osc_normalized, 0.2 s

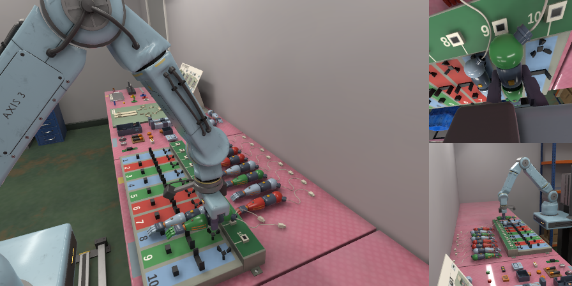R 512 69 54, -2 -1 -100, 0 -100 1, 31. Base. Camera 347 -388 492, 34 83 -44, 92 -39 -3

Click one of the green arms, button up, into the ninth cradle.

[-0.159, 0.004, -0.011, -0.003, 0.005, 0.000, 1.00, 0.000, 0.000, 0.000]
